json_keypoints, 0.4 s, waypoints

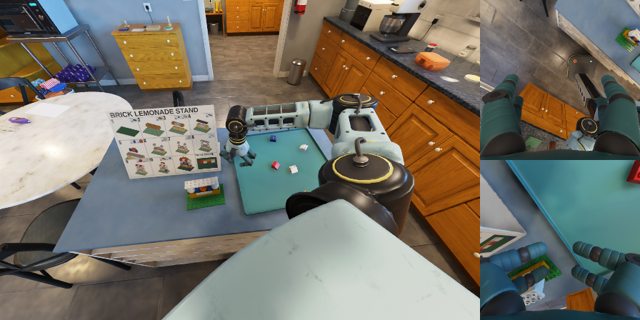R 417 -310 105, 0 0 -100, -90 -44 0, 29, tips 19 -23 109, 19 23 109, -19 23 109, -19 -23 109. L 354 354 565, 0 0 -100, 0 -100 0, 112, tips 19 66 131, 19 -66 131, -19 -66 131, -19 66 131. Base. Head -41 52. Camera 109 -49 646, 46 -40 -79, -66 -75 0
{"right": {"points": [417.0, -310.3, 224.6, 438.7, -299.0, 104.6, 394.9, -320.8, 104.6], "thumb": [18.5, -22.6, 108.6], "index": [18.6, 22.6, 109.1], "middle": [-18.6, 22.9, 108.8], "ring": [-18.6, -23.2, 109.1]}, "left": {"points": [354.6, 353.8, 684.9, 354.3, 287.7, 565.0, 354.3, 419.4, 564.8], "thumb": [18.6, 66.1, 131.1], "index": [18.6, -66.1, 131.0], "middle": [-18.6, -66.1, 131.0], "ring": [-18.6, 66.1, 131.1]}, "base": [0.0, 0.0, 0.000], "head": [-0.722, 0.915]}

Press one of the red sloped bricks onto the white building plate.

{"right": {"points": [468.0, -408.4, 194.4, 478.7, -386.9, 74.4, 457.2, -430.1, 74.4], "thumb": [18.5, -22.5, 108.5], "index": [18.6, 22.5, 108.7], "middle": [-18.6, 22.2, 108.7], "ring": [-18.6, -22.5, 109.0]}, "left": {"points": [354.7, 353.4, 685.0, 354.4, 287.4, 565.1, 354.4, 419.1, 564.9]}, "base": [0.0, -0.1, 0.000], "head": [-0.719, 0.915]}
